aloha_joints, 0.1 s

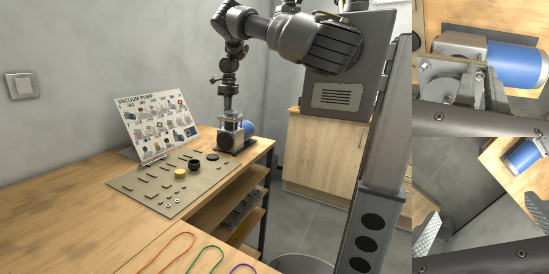R joints 169 38 -125 120 -83 60 -172, 338 -302 532, 0 0 -100, 53 85 1, 110. L joints 109 -17 -120 73 -60 27 -4, 515 -85 194, 0 0 -100, -11 -99 0, 12. Torso joints 822. Base. Camera -8 886 444, 53 -78 -34, -83 -56 0
[1.902, -0.299, -2.088, 1.276, -1.055, 0.478, -0.067, 0.11, 2.956, 0.655, -2.183, 2.092, -1.450, 1.048, -3.000, 1.00, 0.822, 0.000, 0.000, 0.000]

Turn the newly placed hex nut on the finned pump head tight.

[1.936, -0.317, -2.141, 1.292, -0.985, 0.515, -0.607, 0.08, 2.958, 0.651, -2.184, 2.086, -1.452, 1.050, -3.005, 1.00, 0.821, 0.000, 0.000, 0.000]
